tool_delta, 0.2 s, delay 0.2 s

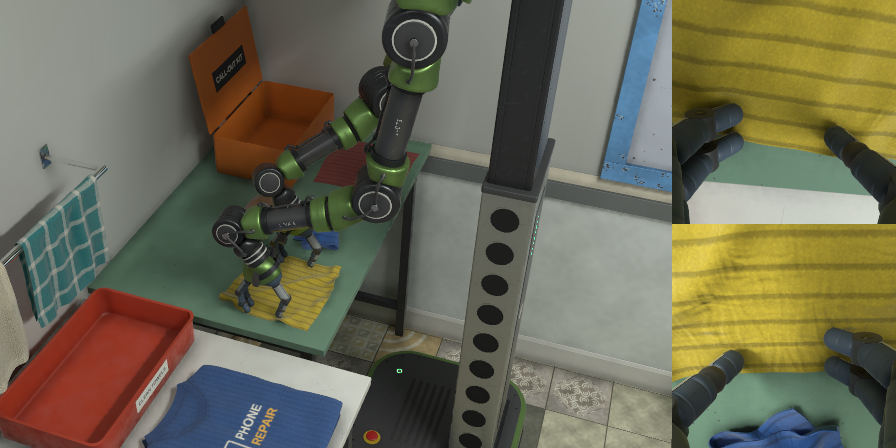R -88 1383 1678, -1 100 1, -94 -1 34, 58, tips 0 -38 145, 12 37 146, -12 37 146. L -158 1384 1494, -2 100 0, 94 2 -34, 59, tips 0 38 146, 12 -38 147, -12 -37 147. Base. Camera 1401, 1 60 80, 100 -1 0

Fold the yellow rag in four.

R500500502500500500459t500522496i500482497m500482497 L500500502500500500458t500478495i500519497m500519497 B500500500
